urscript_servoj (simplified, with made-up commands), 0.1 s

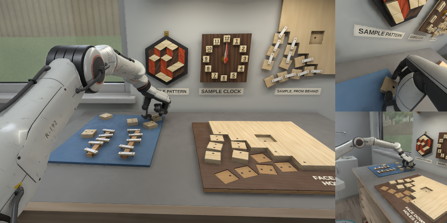R joints 25 57 47 -45 57 51, 814 -418 24, 15 4 -99, 28 -96 0, 24, tips 24 35 155, 23 99 157, 9 62 94, -14 58 84, -30 58 76. Torso joints 524. Base. Camera -145 -185 389, 90 -28 -32, -30 -95 -1
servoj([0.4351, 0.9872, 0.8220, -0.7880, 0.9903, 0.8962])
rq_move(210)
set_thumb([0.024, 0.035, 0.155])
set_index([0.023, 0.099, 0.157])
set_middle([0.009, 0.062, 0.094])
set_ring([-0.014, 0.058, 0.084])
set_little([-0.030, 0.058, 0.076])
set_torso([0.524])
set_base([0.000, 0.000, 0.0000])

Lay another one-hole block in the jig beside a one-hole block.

servoj([0.4505, 0.9397, 0.8528, -0.7568, 0.9844, 0.8399])
rq_move(239)
set_thumb([0.024, 0.044, 0.153])
set_index([0.024, 0.091, 0.154])
set_middle([0.009, 0.062, 0.091])
set_ring([-0.015, 0.059, 0.081])
set_little([-0.030, 0.059, 0.074])
set_base([0.000, 0.000, 0.0002])
